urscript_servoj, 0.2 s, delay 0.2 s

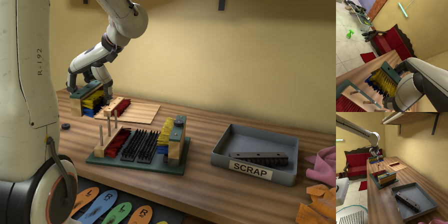R joints -11 4 112 26 71 -140, 517 233 165, 26 8 -96, -24 97 1, 61, tips 21 24 177, 34 107 178, 9 107 178, -14 60 80, -31 60 72. Torso joints 461. Base. Camera -147 -295 461, 86 35 -38, 39 -92 4
servoj([-0.1967, 0.0651, 1.9487, 0.4567, 1.2351, -2.4357])
rq_move(141)
set_thumb([0.021, 0.024, 0.177])
set_index([0.034, 0.107, 0.178])
set_middle([0.009, 0.107, 0.178])
set_ring([-0.014, 0.060, 0.080])
set_little([-0.031, 0.060, 0.072])
set_torso([0.461])
set_base([0.000, 0.000, 0.0000])

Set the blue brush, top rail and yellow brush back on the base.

servoj([-0.0605, 0.0704, 1.9580, 0.4037, 1.3318, -2.5678])
rq_move(169)
set_thumb([0.023, 0.050, 0.172])
set_index([0.033, 0.093, 0.176])
set_middle([0.008, 0.094, 0.175])
set_ring([-0.014, 0.060, 0.079])
set_base([0.000, 0.000, 0.0001])
